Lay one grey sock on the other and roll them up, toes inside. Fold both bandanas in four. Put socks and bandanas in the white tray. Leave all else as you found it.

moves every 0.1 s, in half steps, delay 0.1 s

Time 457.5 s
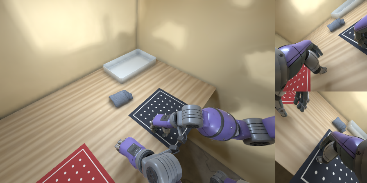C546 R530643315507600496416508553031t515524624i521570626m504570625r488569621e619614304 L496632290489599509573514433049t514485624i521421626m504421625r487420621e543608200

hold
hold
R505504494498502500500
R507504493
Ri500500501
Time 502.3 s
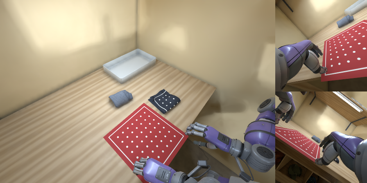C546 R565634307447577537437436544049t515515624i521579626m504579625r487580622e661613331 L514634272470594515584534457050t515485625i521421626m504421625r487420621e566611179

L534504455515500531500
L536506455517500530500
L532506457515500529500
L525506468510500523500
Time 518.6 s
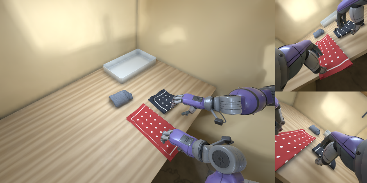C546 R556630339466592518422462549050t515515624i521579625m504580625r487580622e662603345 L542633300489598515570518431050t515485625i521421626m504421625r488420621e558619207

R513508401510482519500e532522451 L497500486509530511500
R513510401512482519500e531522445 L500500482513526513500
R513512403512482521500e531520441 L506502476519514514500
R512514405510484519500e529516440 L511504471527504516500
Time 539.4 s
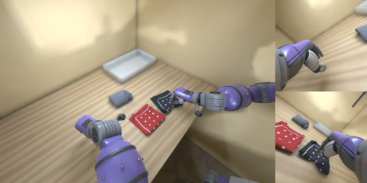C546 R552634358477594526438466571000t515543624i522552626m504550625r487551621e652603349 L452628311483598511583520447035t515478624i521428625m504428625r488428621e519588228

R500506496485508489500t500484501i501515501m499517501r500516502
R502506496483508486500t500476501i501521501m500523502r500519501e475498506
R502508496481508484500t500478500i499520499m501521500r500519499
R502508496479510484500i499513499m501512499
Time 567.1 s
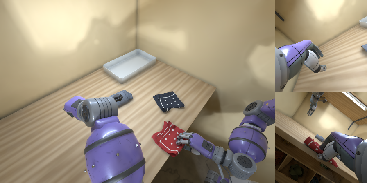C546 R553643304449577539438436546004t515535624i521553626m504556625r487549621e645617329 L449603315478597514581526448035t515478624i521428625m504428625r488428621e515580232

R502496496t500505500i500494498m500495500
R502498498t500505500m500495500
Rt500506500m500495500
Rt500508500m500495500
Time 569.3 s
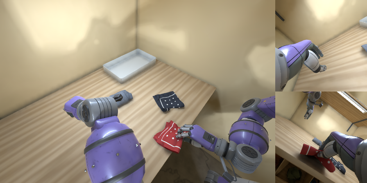C546 R549629307449577538438436546000t514539625i521551626m503549626r487547621e642616332 L449603315478597514581526448035t515478624i521428625m504428625r488428621e515580232

R464430541495500493500e460486525
R460430545495500493500e456482526
R460432545495500493500e454478526
R460430549495500493500e451472530
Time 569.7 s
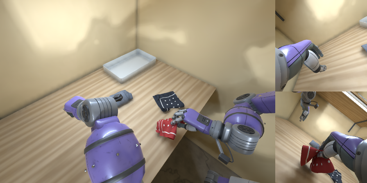C546 R540612317453581535435442549000t514539625i521551626m503549626r487547621e630611339 L449603315478597514581526448035t515478624i521428625m504428625r488428621e515580232

R463440555495500493500e459470533
R466446567495500493500e471466538
R469460580e490464541
R472470594500502500500e506462545
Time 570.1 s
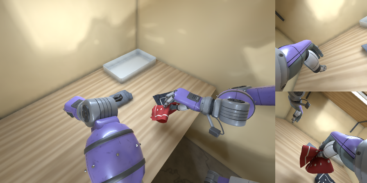C546 R532601332457585532432447551000t514539625i521551626m503549626r487547621e624604347 L449603315478597514581526448035t515478624i521428625m504428625r488428621e515580232

R475480604e520464544
R479486607502502502500e527464541
R480490609
R480492609500504502500
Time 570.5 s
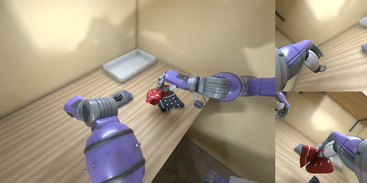C546 R527597355457584533433446551000t514539625i521551626m503549626r487547621e629596356 L449603315478597514581526448035t515478624i521428625m504428625r488428621e514580232

R480494609
R480494607
R480492607502502500500e504468522
R480492607e496468520
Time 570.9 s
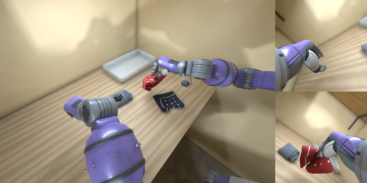C546 R522595378458584534434446553000t514539625i521551626m503549626r487547621e631590361 L449603315478597514581526448035t515478624i521428625m504428625r488428621e514580232

R481494597502502502500e493474515
R485496581500502502500
R492498547500502500500
hold
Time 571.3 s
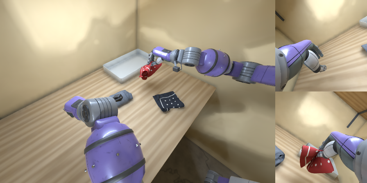C546 R519594395458584534435446554000t514539625i521551626m503549626r487547621e629585364 L449603315478597514581525448035t515478624i521428625m504428625r488428621e515580232

hold
hold
hold
hold
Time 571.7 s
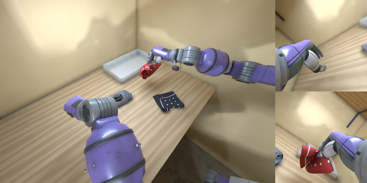C546 R519594395458584534435446554000t514539625i521551626m503549626r487547621e629585364 L449603315478597514581526448035t515478624i521428625m504428625r488428621e515580232

R500500500
hold
hold
hold
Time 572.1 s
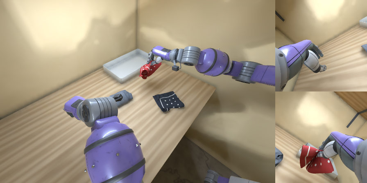C546 R519594395458584534435446554000t514539625i521551626m503549626r487547621e629585364 L449603315478597514581526448035t515478624i521428625m504428625r488428621e515580232

hold
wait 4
B505498502
B515492506
B528486511
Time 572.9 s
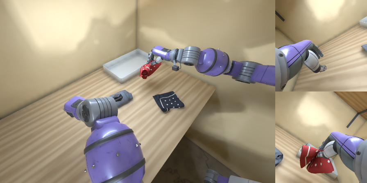C546 R518594395458584535435445553000t514539625i521551626m503549626r487547621e627585366 L448603315478597514582526448035t515478624i521428625m504428625r488428621e513580233

B541480515
L497506508500500500500 B548477518
B552475519
B551475519
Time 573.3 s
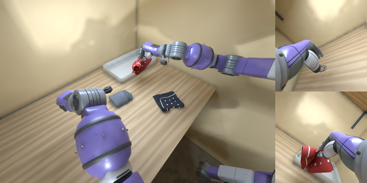C546 R501594409456584532433446550000t514539625i521551626m503549626r487547621e610585385 L435603325477597513584526452035t515478624i521428625m504428625r488428621e504580247

B547477518
B539481515
L500498498 B526487510
B513494505
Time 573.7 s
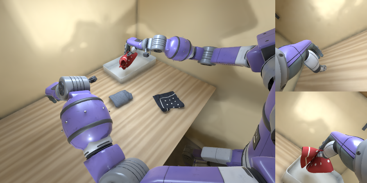C546 R482595422455584530430446547000t514539625i521551626m503549626r487547621e594585402 L421604335477597511586526457035t515478624i521428625m504428625r488428621e495580258

hold
hold
hold
hold
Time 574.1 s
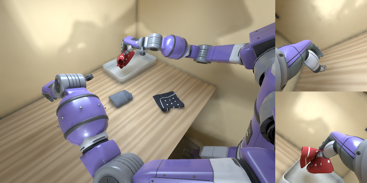C546 R481594422454584530430446546000t514539625i521551626m503549626r487547621e594585402 L420603335477597512587526457035t515478624i521428625m504428625r488428621e494580259

L498502502
hold
hold
hold
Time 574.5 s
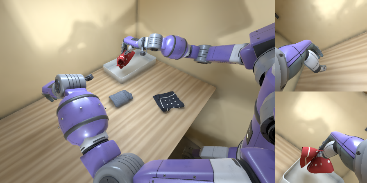C546 R481594422455584530430446546000t514539625i521551626m503549626r487547621e594585402 L420603335477597512587526457035t515478624i521428625m504428625r488428621e494580259

hold
hold
hold
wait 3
R488510519495502492500
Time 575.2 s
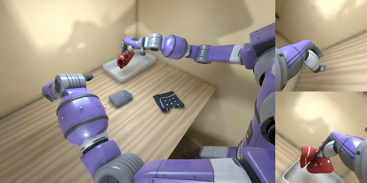C546 R481594422455584530430446546000t514539625i521551626m503549626r487547621e594585402 L420603335477597512586526457035t515478624i521428625m504428625r488428621e494580259

R476522540487504483500
R471528554484506478500
R469530557482506476500
R467530559482506476500
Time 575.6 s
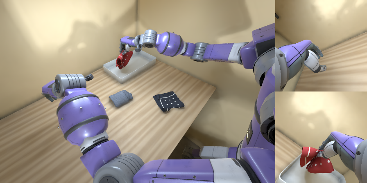C546 R477599429465590524426457552000t514539625i521551626m503549626r487547621e586581402 L420603335477597512587526457035t515478624i521428625m504428625r488428621e494580259

R467530557482506476500
R471528554484506476500
R476524544488506481500
R486514525493504489500
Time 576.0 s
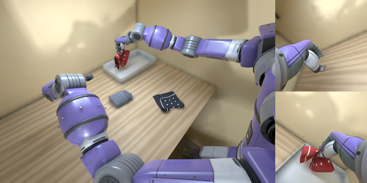C546 R470606442485598511423481560000t514539625i521551626m503549626r487547621e564568395 L420603335477597512587526457035t515478624i521428625m504428625r488428621e494580259

hold
hold
hold
hold
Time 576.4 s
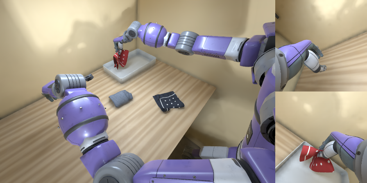C546 R469607444488599509423485562000t514539625i521551626m503549626r487547621e562566394 L420603335477597512586526457035t515478624i521428625m504428625r488428621e494580259

hold
R491512511509500509500
R484524519516500520500
R498530504516500520500
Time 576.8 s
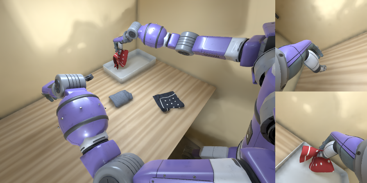C546 R468609446483598514424478561000t514539625i521551626m503549626r487547621e563569393 L420603335477597512586526457035t515478624i521428625m504428625r488428621e494580259

R515530485513500515500
R526528474509500511500
R531528469507500509500
R531528469505500507500
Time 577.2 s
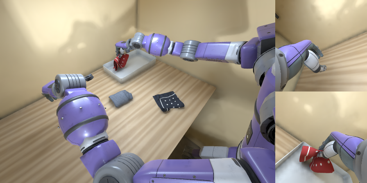C546 R471615443473594522427465558000t514539625i521551626m503549626r487547621e576581397 L420603335477597512586526457035t515478624i521428625m504428625r488428621e494580259

R529532470504500504500e546530506
R526536474502500504500
R524538476
R522542478502500502500
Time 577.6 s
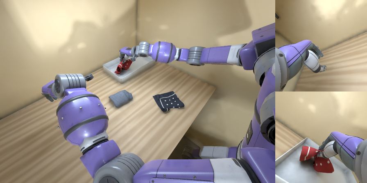C546 R477622437469592525428461557000t514539625i521551626m503549626r487547621e584588397 L420603335477597512586526457035t515478624i521428625m504428625r488428621e494580259

R522542480
R515540487498500498500
R505536494495498493500
R500534498493498491500
